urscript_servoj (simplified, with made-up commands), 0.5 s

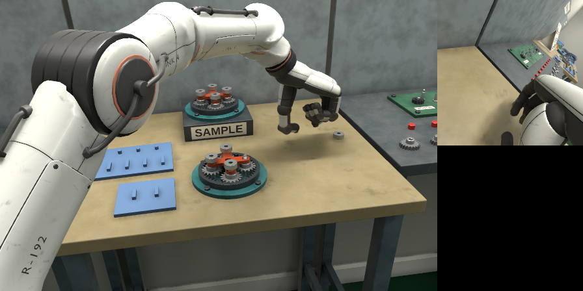R joints 30 45 55 -46 60 35, 736 -461 885, 1 -3 -100, 38 -92 3, 20, tips 24 37 154, 24 96 156, 9 62 105, -14 57 94, -31 56 84. Torso joints 363. Base. Camera -74 -259 1289, 88 1 -47, -2 -100 -6
servoj([0.5156, 0.7910, 0.9541, -0.7965, 1.0506, 0.6064])
rq_move(217)
set_thumb([0.024, 0.037, 0.154])
set_index([0.024, 0.096, 0.156])
set_middle([0.009, 0.062, 0.105])
set_ring([-0.014, 0.057, 0.094])
set_little([-0.031, 0.056, 0.084])
set_torso([0.363])
set_base([0.000, 0.000, 0.0000])

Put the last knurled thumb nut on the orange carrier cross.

servoj([0.5155, 0.7891, 0.9547, -0.7936, 1.0531, 0.6025])
set_thumb([0.023, 0.037, 0.154])
set_middle([0.008, 0.062, 0.105])
set_ring([-0.014, 0.058, 0.093])
set_little([-0.030, 0.056, 0.084])
set_base([0.009, -0.089, 0.0021])
